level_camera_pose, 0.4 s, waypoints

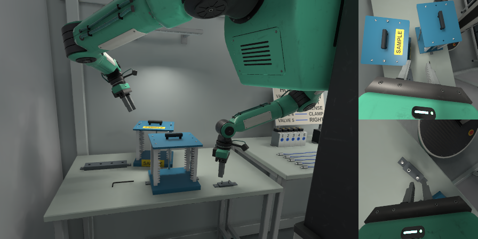R 205 438 873, -1 100 -1, -36 -1 -93, 20. L -223 177 998, 47 88 -5, -10 0 -99, 40. Base. Camera 499, 1 22 98, 100 -3 0
R551609468499600499464499407020 L444544500547588495490500401040 B500500500

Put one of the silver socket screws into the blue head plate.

R553617468500600500464500407020
